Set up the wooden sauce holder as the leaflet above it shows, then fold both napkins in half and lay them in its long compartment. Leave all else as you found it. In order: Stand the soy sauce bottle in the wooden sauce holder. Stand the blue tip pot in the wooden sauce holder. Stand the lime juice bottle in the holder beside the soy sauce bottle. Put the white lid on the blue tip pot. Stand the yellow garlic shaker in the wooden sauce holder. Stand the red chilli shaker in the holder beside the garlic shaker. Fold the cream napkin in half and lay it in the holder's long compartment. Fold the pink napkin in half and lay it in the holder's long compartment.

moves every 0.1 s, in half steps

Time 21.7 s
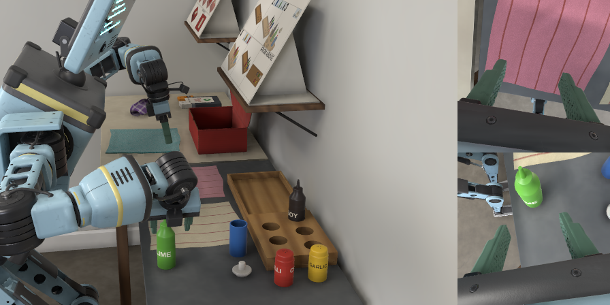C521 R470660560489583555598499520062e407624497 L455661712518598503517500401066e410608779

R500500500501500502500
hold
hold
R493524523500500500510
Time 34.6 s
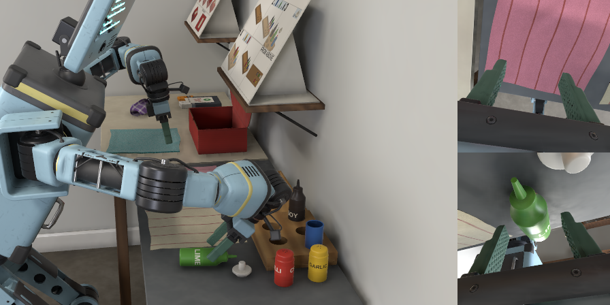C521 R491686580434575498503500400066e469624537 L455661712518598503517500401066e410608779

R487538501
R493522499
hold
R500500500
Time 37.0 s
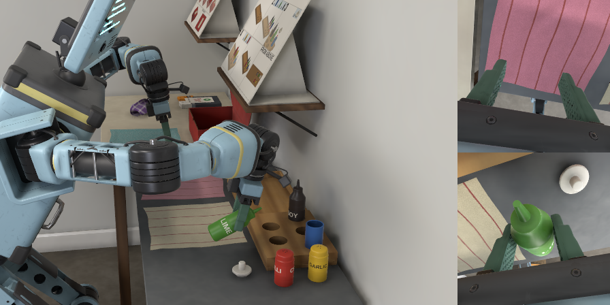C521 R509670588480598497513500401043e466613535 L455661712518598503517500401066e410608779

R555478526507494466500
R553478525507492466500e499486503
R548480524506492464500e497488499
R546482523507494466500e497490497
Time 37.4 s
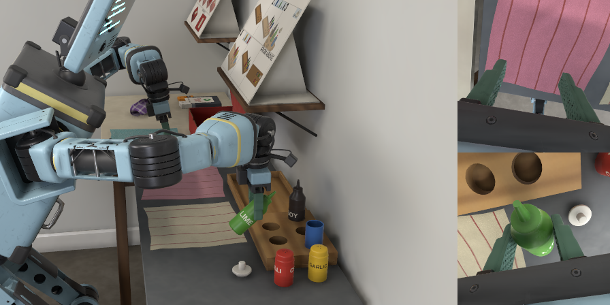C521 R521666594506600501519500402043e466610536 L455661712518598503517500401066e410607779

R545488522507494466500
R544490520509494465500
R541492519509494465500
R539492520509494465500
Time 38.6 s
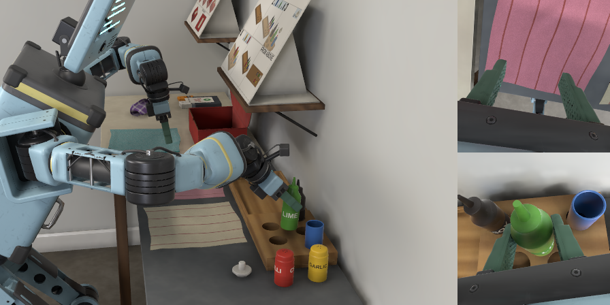C521 R546666606568569523532500405043e464618531 L455661712518598503517500401066e410608779

R513508505505498491500
hold
R500500500
hold
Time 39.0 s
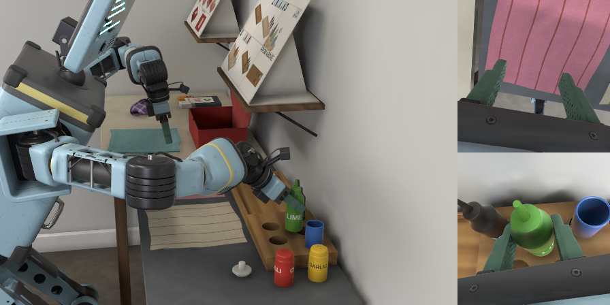C521 R547667607571566525533501405043e464619531 L455661712518598503517500401066e410608779

R503500501
R520500506499500498500
R538502511
R536506512
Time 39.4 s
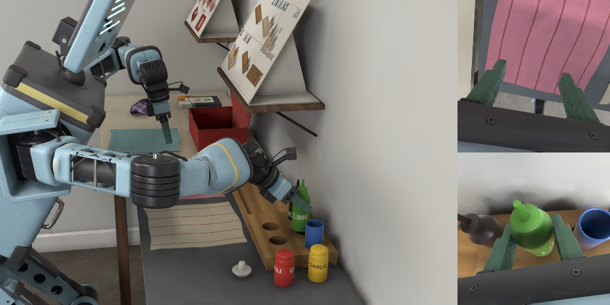C521 R553667608571566525533500405043e466620534 L455661712518598503517500401066e410608779

R523510507
R510516502
R502520499
R500524500
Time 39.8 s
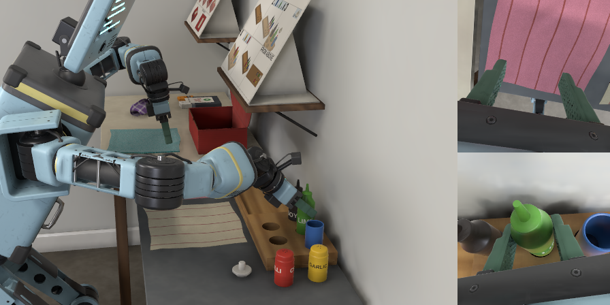C521 R555671609571566525533500405043e468622536 L455661712518598503517500401066e410608779

R500526500e501504502
R498526501
R498520501
R497514499
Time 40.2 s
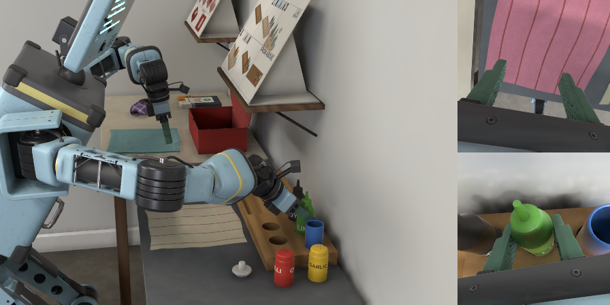C521 R555676609571565525533500405043e468623537 L455661712518598503517500401066e410607779

hold
hold
R500506500499500503512
hold
hold
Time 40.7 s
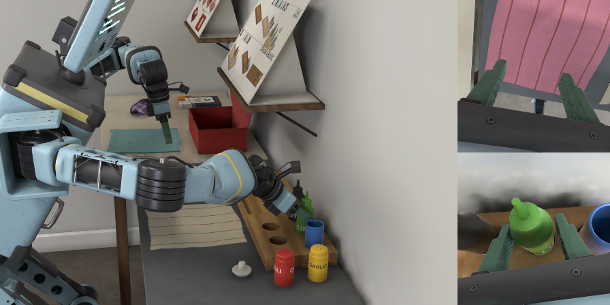C521 R555676609571566524533500405055e469624537 L455661712518598503517500401066e410607779

hold
R490488493
R471468484498500505500
R449454475496500511500
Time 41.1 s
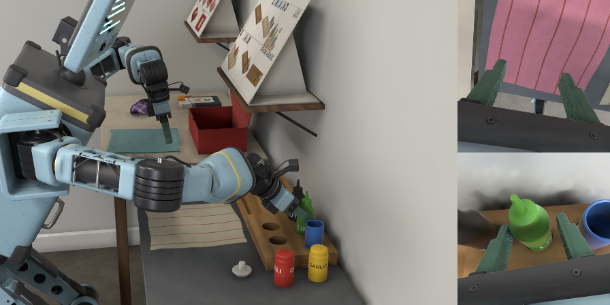C521 R552673607570567524533500405055e467622535 L456661712518598503517500401066e410607779

R433456464496500515500
R423470451493500519500
R418486440492500521500e453478444
R416502435492500526500e450482448 Le500500500
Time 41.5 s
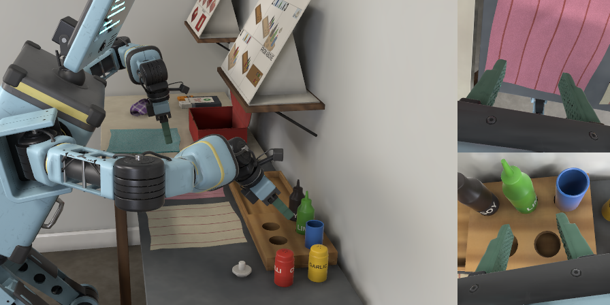C521 R536667597561576521533500405055e458617524 L455661712518598503517500401066e409607779

R416514430489500529500
R420526429490500531500
R426530424491500528500
R431534424492500526500
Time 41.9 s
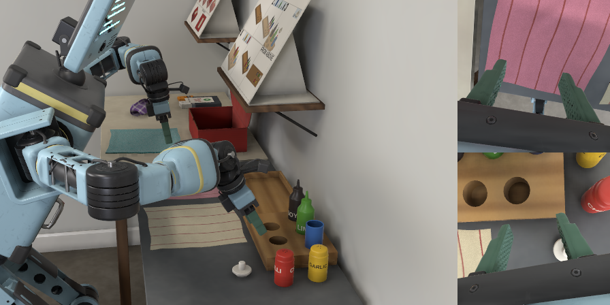C521 R519671582544588515532500405055e447617514 L455661712518598503517500401066e409607779

R436534430493500523500
R449530444494500520500
R465526461492500517500
R481518478495500513500
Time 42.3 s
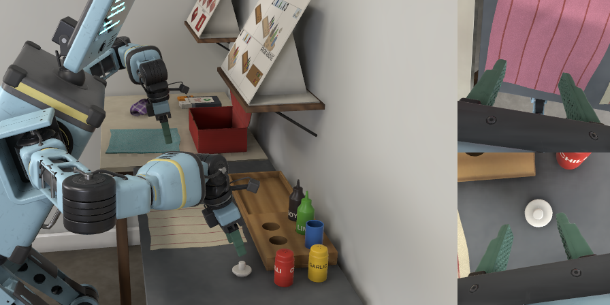C521 R508678570531594511533500405055e439620508 L455661712518598503517500401066e409607779

R493508490
hold
R500500500498500501500
hold
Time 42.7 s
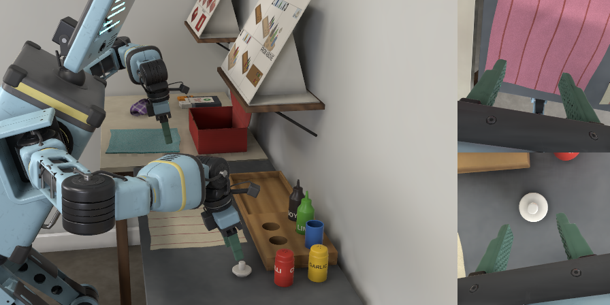C521 R507679569528596510533500405055e439620508 L455661712518598503517500401066e410607779

hold
R512528503500500500495e514500507
R523554507e524502514
R524556509
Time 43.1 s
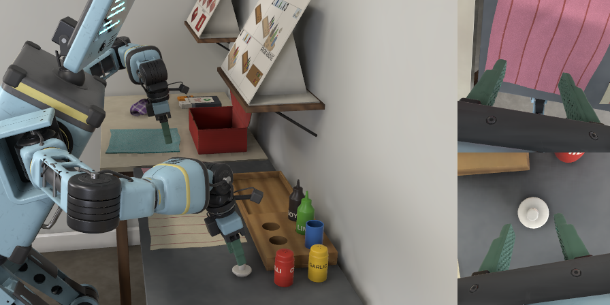C521 R509684570528596510533500405050e442620510 L455661712518598503517500401066e410608779

R519544507
R511524504
hold
hold
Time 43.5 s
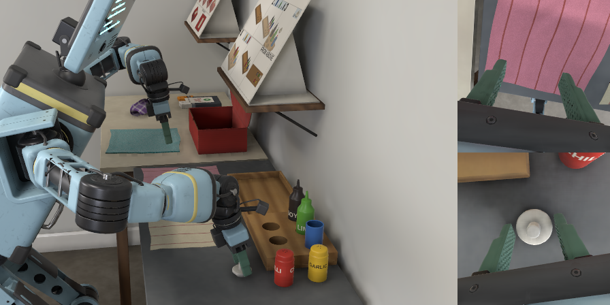C521 R512690571527596509533500405050e445621512 L455661712518598503517500401066e410608779

R500500500500500500460
R500500500500500500460
R500500500500500500460
R500500500500500500472
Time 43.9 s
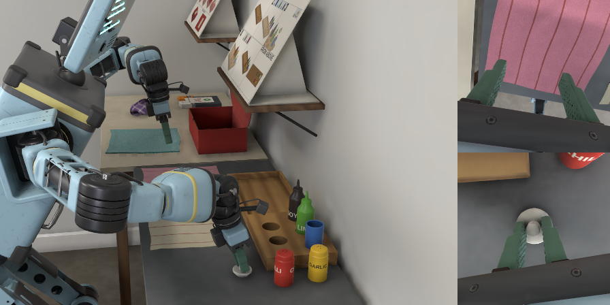C521 R512690571528596510533500405015e444621512 L455661712518598503517500401066e410608779

hold
hold
R500496500
R505470502
R513438505
